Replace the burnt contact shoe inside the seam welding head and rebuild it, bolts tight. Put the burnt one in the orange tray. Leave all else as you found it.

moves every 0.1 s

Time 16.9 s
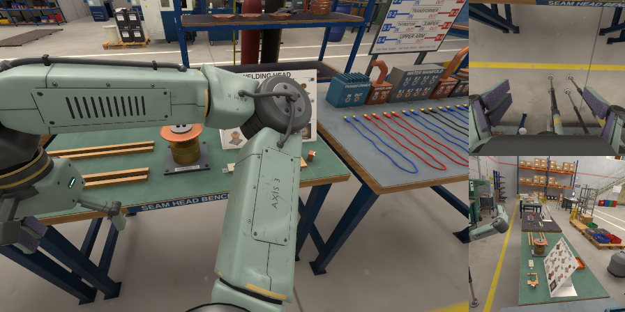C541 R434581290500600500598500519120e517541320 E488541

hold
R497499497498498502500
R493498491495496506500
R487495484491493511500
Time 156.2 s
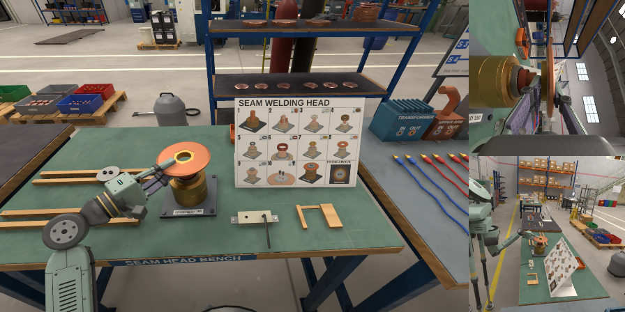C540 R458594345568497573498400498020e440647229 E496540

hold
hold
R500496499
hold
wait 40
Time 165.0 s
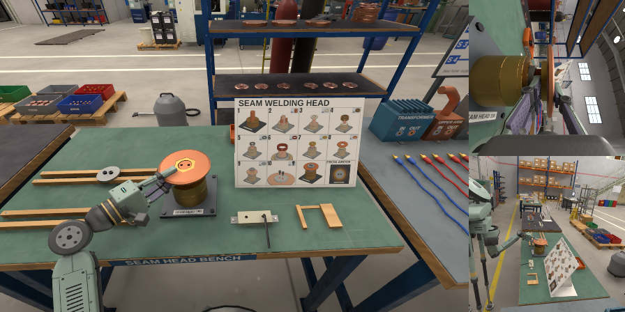C540 R457600345569499573500400499020e443649229 E496540

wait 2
R500499500499500500510
R499498498499500500506
R493498493
R487499486
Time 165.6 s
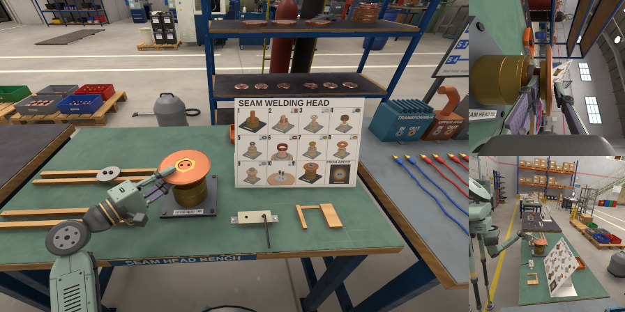C540 R456600343569500573500400500026e442649228 E496540

R480500479
R474500476498500501500
R463498487489496504500e475472483
R453495502479492508540e453448486
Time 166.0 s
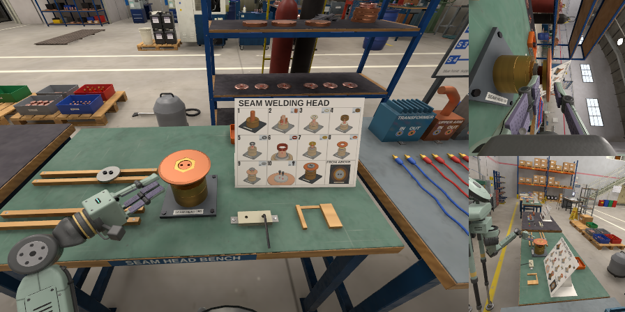C540 R444600336567506574502400506026e439645222 E496540

R449492516471489511540e441430498
R448491525467487513540
R449494531465485513540
R447498535463484514540
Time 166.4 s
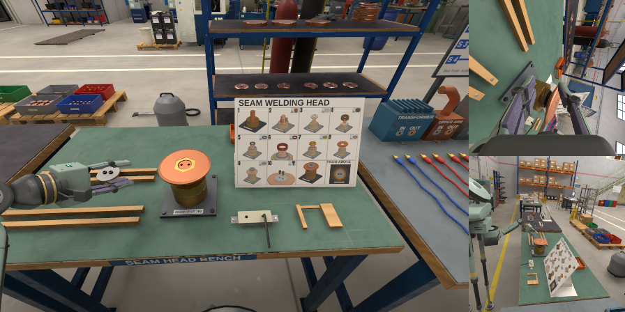C540 R422596345549551571513415552046e415610226 E496540

R450506536463484515540
R451512538462483515537
R456517538463484515500
R461520536467486514500
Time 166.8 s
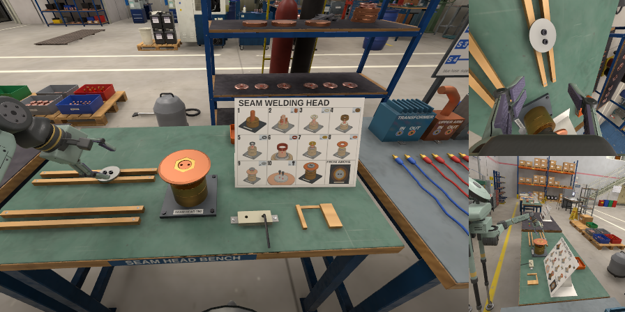C540 R402600360522589540511457590082e409575253 E496540

R466522532471487513500
R473524526476489511500
R478526522480491509500
R485529515485494507500
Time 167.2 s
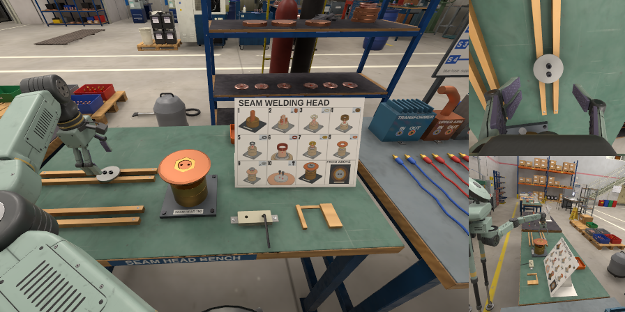C540 R390610372504600507500493600092e422565286 E496540

R493530507492497505500
R497523501
R498511500
hold
